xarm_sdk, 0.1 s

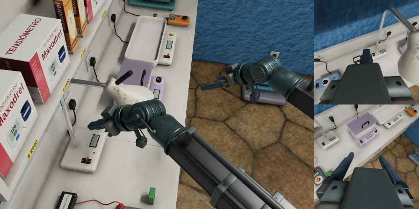R 728 -150 408, 66 2 -75, 2 -100 -1, 80. L 779 299 429, 67 34 -66, 46 -89 0, 0. Camera 275 481 1105, 51 -43 -74, -59 -80 5
right.set_servo_cartesian([727.8, -150.4, 408.0, -179.2, -41.4, 0.8])
right.set_gripper_position(850)
left.set_servo_cartesian([779.5, 299.0, 428.6, 179.8, -48.5, 27.5])
left.set_gripper_position(0)

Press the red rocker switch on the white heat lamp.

right.set_servo_cartesian([728.1, -150.6, 403.9, -179.2, -41.3, 0.8])
left.set_servo_cartesian([779.8, 298.8, 423.5, 179.8, -48.3, 27.5])
